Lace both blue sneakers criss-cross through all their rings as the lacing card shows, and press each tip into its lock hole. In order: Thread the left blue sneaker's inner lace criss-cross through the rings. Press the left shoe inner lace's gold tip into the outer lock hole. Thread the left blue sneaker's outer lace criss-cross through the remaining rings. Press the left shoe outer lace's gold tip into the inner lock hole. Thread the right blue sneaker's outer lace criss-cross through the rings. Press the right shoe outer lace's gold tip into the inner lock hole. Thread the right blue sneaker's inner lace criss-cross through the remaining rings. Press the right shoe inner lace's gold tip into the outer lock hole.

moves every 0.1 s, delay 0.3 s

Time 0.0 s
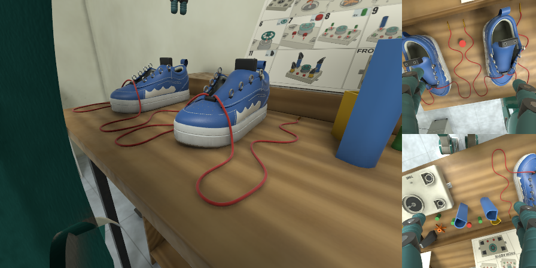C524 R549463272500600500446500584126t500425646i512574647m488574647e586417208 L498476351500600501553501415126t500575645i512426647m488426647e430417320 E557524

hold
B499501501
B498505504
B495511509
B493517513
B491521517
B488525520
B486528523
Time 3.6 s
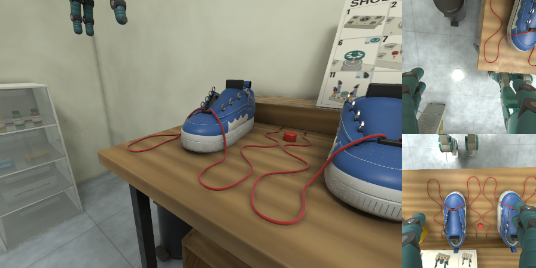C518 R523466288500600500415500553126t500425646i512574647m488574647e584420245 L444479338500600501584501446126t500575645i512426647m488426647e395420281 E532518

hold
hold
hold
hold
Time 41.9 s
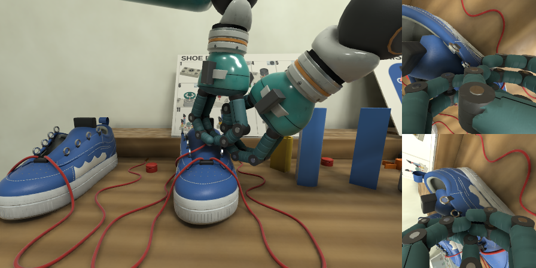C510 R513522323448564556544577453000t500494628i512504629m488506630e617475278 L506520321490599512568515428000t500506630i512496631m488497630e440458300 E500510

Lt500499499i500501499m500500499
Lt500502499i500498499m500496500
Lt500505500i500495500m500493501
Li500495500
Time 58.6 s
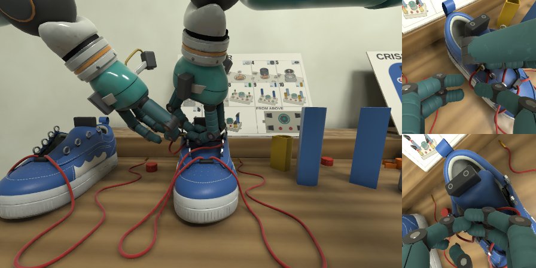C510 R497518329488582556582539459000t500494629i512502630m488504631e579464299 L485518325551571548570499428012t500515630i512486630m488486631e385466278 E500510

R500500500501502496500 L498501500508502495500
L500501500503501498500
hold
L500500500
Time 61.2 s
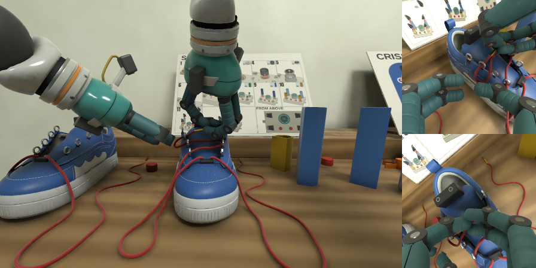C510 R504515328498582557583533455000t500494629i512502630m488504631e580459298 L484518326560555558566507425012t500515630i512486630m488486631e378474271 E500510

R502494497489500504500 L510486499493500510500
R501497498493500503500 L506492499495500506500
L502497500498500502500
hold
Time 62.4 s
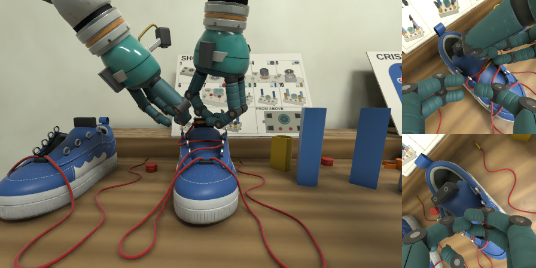C510 R506512326491593536580528447000t500494629i512502630m488504631e585459296 L490510325547573549565508424012t500515630i512486630m488486631e390461281 E500510

L509500498496501498500t500498499i500501500m500502499
L518501497493502495500t500496498i500502499m500503498
L520502498493502495500t500499500i500501500m500501500
L515504499495501497500t500498499i500502499m500502499
L511504501t500497499i500502499m500502499
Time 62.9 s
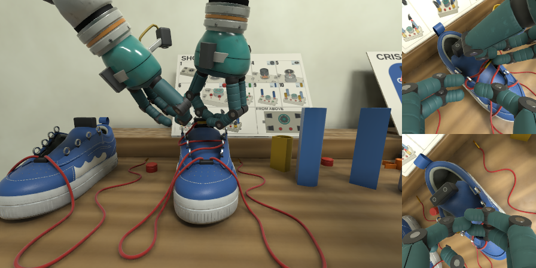C510 R506513326491593536580528447000t500494629i512502630m488504631e586459296 L491510324549574547565506424012t500515629i512486630m488487631e390462282 E500510

L507505502499500499500i500502499
L504504501t500501501i500500501m500500501
Lm500499501
hold
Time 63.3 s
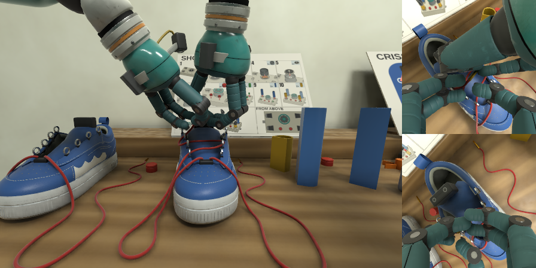C510 R506513326491593536580528447000t500494629i512502630m488504631e586459296 L498512324553575540563497423006t500512628i512488630m488489630e395464286 E500510

Lt500501501
hold
L500500501
Lt500496500i500504500m500504500
L500500501t500495500i500505500
Lt500495500i500505500m500505500
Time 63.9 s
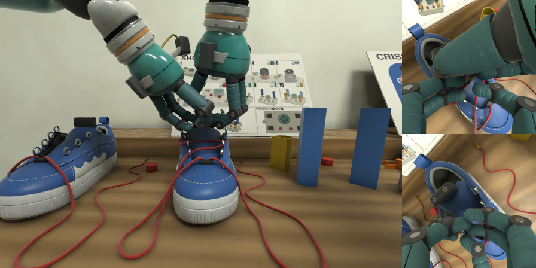C510 R506513326491593536580528447000t500494629i512502630m488504631e586459296 L499513324554575540563496423007t500513629i512488631m488489630e395465286 E500510

Lt500496500i500505500m500505500
Lt500496500i500505500m500505500
Lt500501500i500500499m500505501
Lt500500499i500501499m500502500
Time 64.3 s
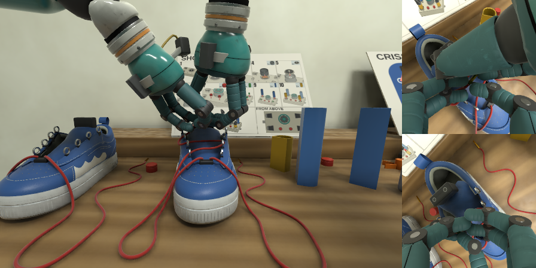C510 R506513326491593536580528447000t500494629i512502630m488504631e586459296 L499513324553575540563496423000t500509629i512492631m488493630e395465286 E500510

Lt500497498i500503498m500501499
Lt500495497i500505498m500502498
Rt500502499i500499499m500498499
Rt500501500m500499500
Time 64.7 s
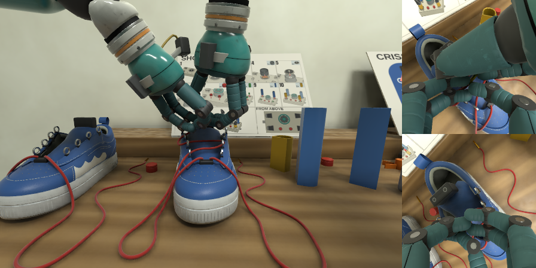C510 R506513326491593536580528447000t500494629i512502630m488504631e586459296 L499513324554575540563496423000t500508630i512493631m488497631e395465286 E500510

Rt500499500i500501500m500501500
Rt500498500i500502500m500502500
Rt500496500i500503500m500504500
Rt500495500i500505500m500505500
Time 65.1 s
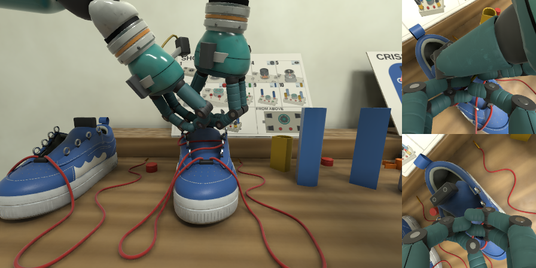C510 R506513326491593536580528447000t500494629i512503630m488504631e586459296 L499513324553575540563496423000t500507629i512494631m488498630e395465286 E500510

Rt500494500i500507500m500507500
Rm500505500
hold
Rm500501500
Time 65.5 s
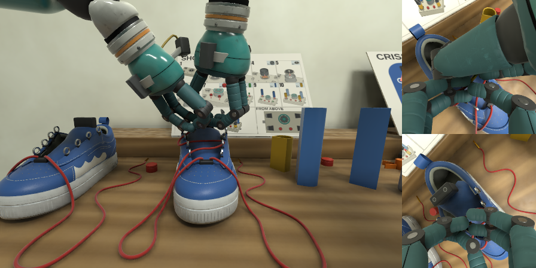C510 R506512326491593536580528447000t500490629i512506630m488507631e586459296 L499513324553575540563496423000t500507629i512494631m488498630e395465286 E500510

Rt500495501i500505501m500504500 L499500500
R504500501t500492500i500506500m500505500 L495500500499500501500
R508500502501498502500t500494500 L492500500498498502500
R511500506502495506500t500499500 L498499501495494505500e509490505
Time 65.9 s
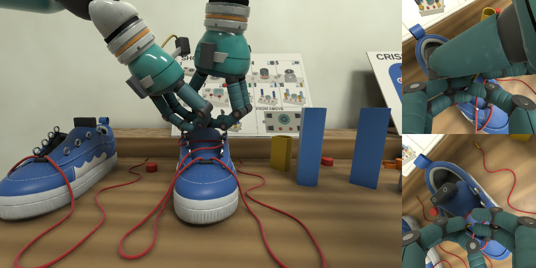C510 R506513326491593536580528447008t500486629i512511630m488512631e586459296 L499513324553575540563496423000t500507629i512494631m488498630e395465286 E500510

R514500509504491509500 L506497502491491508500
R516500512504489511500 L511496503489489509500
R515501511504489511500 L511497503489489509500
R515500511504490512500 L510496503490489510500
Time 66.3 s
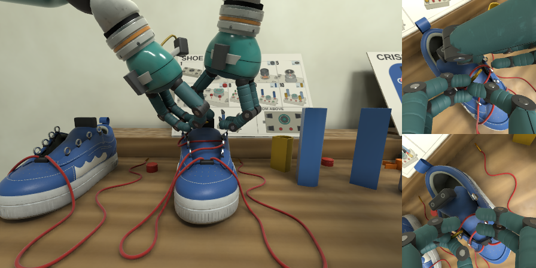C510 R509512327484591537581534452019t500481630i512517630m488517631e591460294 L498513325547579538568495427000t500507629i512494631m488498630e396463287 E500510

R515500511504490512500 L509496502490489510500
R515500512504489511500 L510496502490489509500
R514501512504490511500 L510497503490489509500
R510504510504492509500 L508501504492491508500
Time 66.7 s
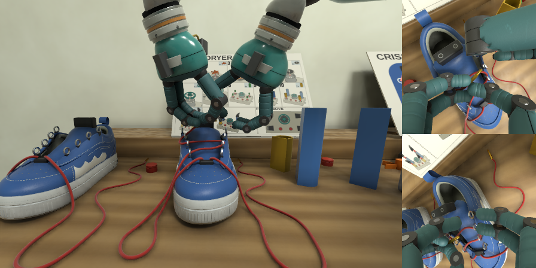C510 R515513332463585538580550467018t500482630i512517630m488517631e606465286 L502511326530590531580494440000t500507629i512494631m488498630e410457293 E500510

R505507509503494506500 L505506505494494505500
R499511508501497503500 L502510505497497502500
R496513507 L500513505
R497509503 L500509503
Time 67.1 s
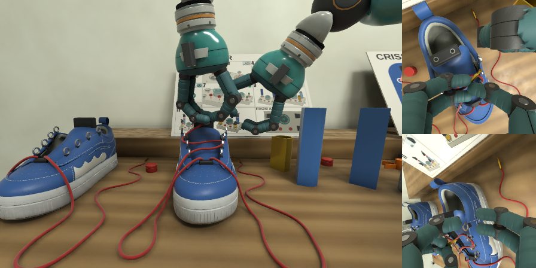C510 R520514337446576537576563482018t500482630i512517630m488517631e616470278 L505511327514597521588497453000t500507629i512494631m488498630e423454297 E500510

hold
hold
hold
L500501502503501501500
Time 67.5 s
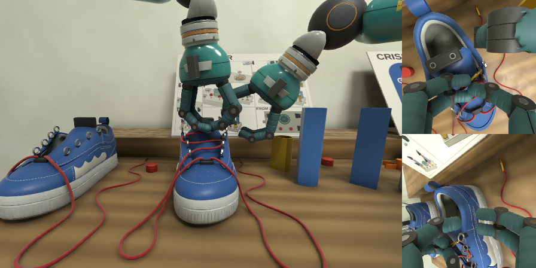C510 R519517339444575536575564483018t500482630i512517630m488517631e616473279 L505515328513597520589497455000t500507629i512494631m488498630e426457298 E500510

L501502502506502502500
R500500500 L502502502507502503500
L501502502507502503500
R498500498501497503500
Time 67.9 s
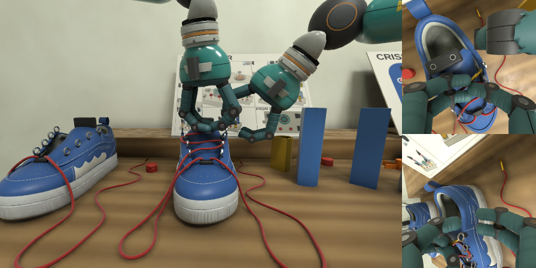C510 R519518339444575536575564483018t500482630i512517630m488517631e616473279 L505515329512597523589499454000t500507629i512494631m488498630e426457298 E500510

R496500496502495505500t500506500i500496500m500495500 L501500501
R496499494501497504500i500495500e503499497 L504501502
R495497492m500495500 L507501502500499500500e508497501
R495498493t500500499i500499500m500499499 L508501502499495502500
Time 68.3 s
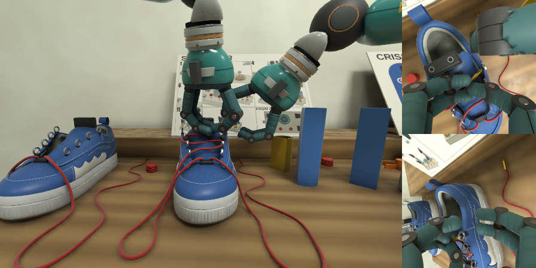C510 R518518338441573535573566486018t500482630i512517630m488517631e616473279 L506516330510595530587506452000t500507629i512494631m488498630e427456299 E500510

R496500497t500502498i500498499m500497498 L508500502498491503500
R496502499t500499500i500499500m500499500 L507501501498490503500
R496503499t500502499i500497499m500497499 L505501501499493503500
R497502499t500505497i500495498m500495498 L502500500499496502500
